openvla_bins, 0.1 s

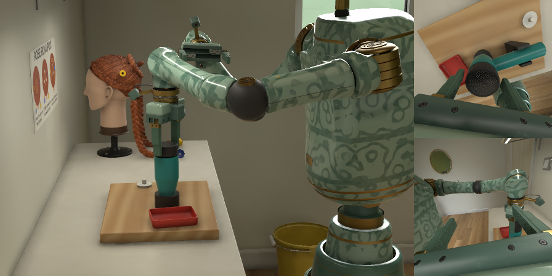R -2 -219 1857, 15 31 -94, -99 -2 -16, 110. L -103 24 1703, 0 97 24, 50 -21 84, 72. Base. Camera 627, -1 -97 -25

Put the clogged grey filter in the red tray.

128 128 128 128 128 128 255 127 128 128 127 169 137 167 128 128 128
